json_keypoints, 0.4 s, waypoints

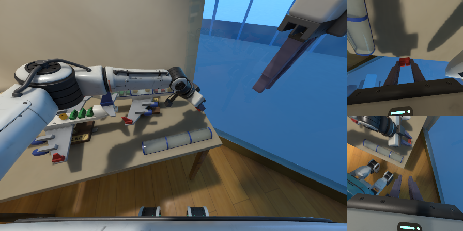R 402 -231 304, 8 5 -100, 51 -86 0, 23. L 577 -135 57, 34 -48 -81, 82 58 0, 35. Base. Head 0 49. Camera 148 0 474, 66 0 -75, 0 -100 0
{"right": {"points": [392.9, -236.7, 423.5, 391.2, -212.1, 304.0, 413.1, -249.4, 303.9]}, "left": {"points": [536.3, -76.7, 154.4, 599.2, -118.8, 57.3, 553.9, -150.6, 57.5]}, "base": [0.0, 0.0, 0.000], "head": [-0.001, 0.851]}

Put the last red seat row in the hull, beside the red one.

{"right": {"points": [392.6, -237.3, 423.5, 390.8, -212.8, 304.0, 412.8, -250.0, 303.9]}, "left": {"points": [528.2, -36.4, 251.3, 587.6, -81.4, 154.1, 546.7, -108.7, 154.2]}, "base": [0.1, 0.0, 0.000], "head": [-0.002, 0.851]}
